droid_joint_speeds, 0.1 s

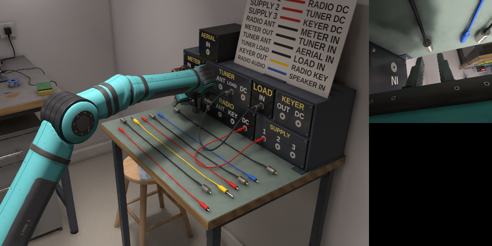R joints -4 35 65 48 73 -88, 1016 226 48, 13 72 -68, -98 17 0, 27. Camera 15 -841 688, 62 64 -45, 72 -70 -1

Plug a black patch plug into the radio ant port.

[-0.02, 0.01, 0.06, 0.02, -0.06, -0.05, 0.75]
